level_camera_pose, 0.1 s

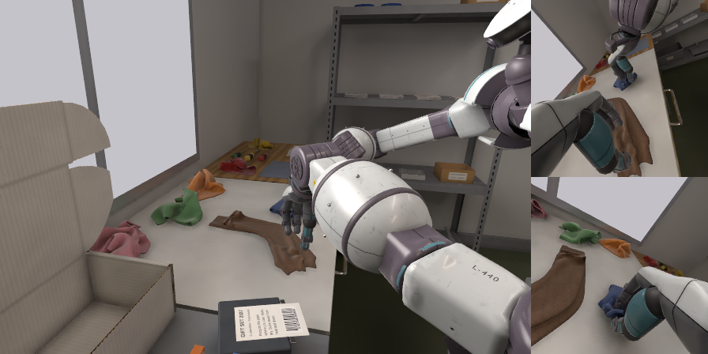R 119 428 1009, -8 99 7, -68 -11 73, 14, tips 21 41 153, 30 75 155, 6 75 154. L 89 398 752, 0 100 3, 28 3 -96, 55, tips 21 -20 153, 30 -95 155, 6 -96 154. Base. Camera 1273, 0 31 95, 100 -1 0
R530607502492599507432489573014t500500500i500500500m500500500 L522599438500600503528503404055t500500500i500500500m500500500 B500500500

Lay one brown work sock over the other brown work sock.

R530607502492599507432490573021t500496500i500505500m500505500
